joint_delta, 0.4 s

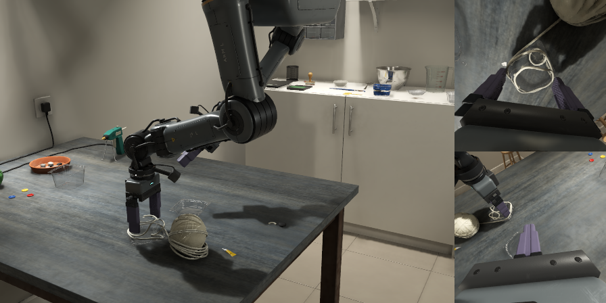R joints 37 43 -106 103 11 -16 -137, 330 -18 145, 37 69 -62, 88 -47 0, 0. L joints -18 -2 -11 93 25 -75 -4, 301 195 44, 0 1 -100, -17 99 1, 94. Torso joints 608. Base. Camera -529 1090 592, 51 -81 -29, -85 -53 -2

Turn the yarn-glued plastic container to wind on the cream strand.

L493524473548522459507500
